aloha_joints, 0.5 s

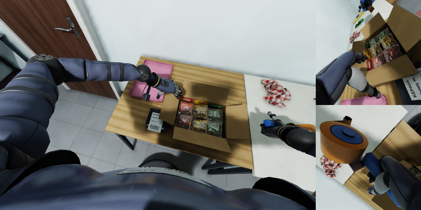R joints 54 94 -99 120 14 -42 -101, 418 -505 211, 93 -22 -28, -31 -12 -94, 0, tips -8 20 122, 19 32 84, 6 29 78, -8 24 74, -19 27 72. L joints 74 30 -104 92 93 -28 -35, 502 -5 181, 12 -9 -99, -7 99 -10, 96, tips 15 12 123, 21 -105 124, 4 -106 125, -13 -107 121, -28 -104 102. Torso joints 844. Base. Head 7 60. Camera 117 7 758, 49 6 -87, 12 -99 0
[1.299, 0.525, -1.814, 1.603, 1.626, -0.491, -0.608, 1.00, 0.015, 0.012, 0.123, 0.021, -0.105, 0.124, 0.004, -0.106, 0.125, -0.013, -0.107, 0.121, -0.028, -0.104, 0.102, 0.951, 1.637, -1.733, 2.103, 0.241, -0.741, -1.767, 0.00, -0.008, 0.020, 0.122, 0.019, 0.032, 0.084, 0.006, 0.029, 0.078, -0.008, 0.024, 0.074, -0.019, 0.027, 0.072, 0.844, 0.000, 0.000, 0.000, 0.121, 1.049]

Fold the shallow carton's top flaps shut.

[1.302, 0.529, -1.819, 1.612, 1.604, -0.483, -0.591, 1.00, 0.015, 0.012, 0.123, 0.021, -0.105, 0.124, 0.004, -0.106, 0.125, -0.013, -0.107, 0.121, -0.028, -0.104, 0.102, 0.913, 1.644, -1.760, 2.068, 0.115, -0.690, -1.821, 0.00, -0.009, 0.024, 0.122, 0.019, 0.031, 0.082, 0.006, 0.028, 0.072, -0.008, 0.023, 0.066, -0.017, 0.028, 0.070, 0.844, 0.000, 0.000, 0.000, 0.120, 1.049]
